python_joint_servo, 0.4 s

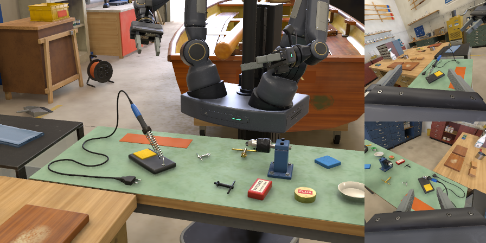R joints 45 -19 30 127 58 47 69, 398 -169 307, 62 57 -53, 75 -63 19, 53. L joints 35 -14 -7 149 86 68 8, 335 190 288, 79 -61 -7, -59 -71 -39, 110. Torso joints 535. Camera 1545 761 596, -77 -53 -35, -56 83 -2
right.servo_j([0.787, -0.325, 0.519, 2.217, 1.011, 0.826, 1.213])
right.gripper.move(0.053)
left.servo_j([0.605, -0.252, -0.130, 2.606, 1.502, 1.192, 0.145])
left.gripper.move(0.110)
torso.move(0.535)

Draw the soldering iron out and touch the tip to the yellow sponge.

right.servo_j([0.950, -0.208, 0.968, 2.095, 0.590, 0.600, 1.507])
left.servo_j([0.605, -0.253, -0.130, 2.606, 1.502, 1.192, 0.147])
